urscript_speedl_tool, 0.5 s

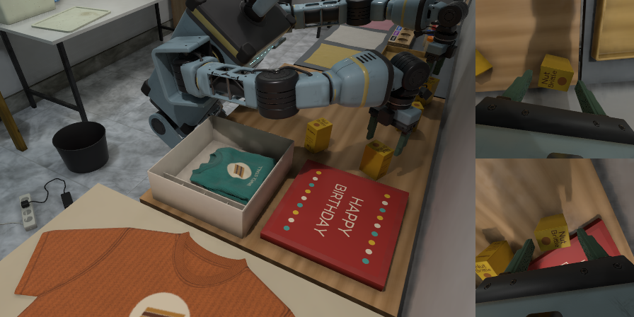R 392 576 763, -1 100 0, 58 0 -81, 78. L 682 574 1156, 0 100 -1, 74 1 67, 78. Base. Camera 683, 0 64 77, 100 0 0

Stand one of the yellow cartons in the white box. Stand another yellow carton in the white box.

speedl(in_tool([0.001, -0.001, 0.021, 0.00, 0.00, 0.00]), a=5) # right
rq_move(73) # right
speedl(in_tool([0.000, 0.002, 0.022, 0.00, 0.00, 0.00]), a=5) # left
rq_move(73) # left
set_base([0.000, 0.000, 0.000])
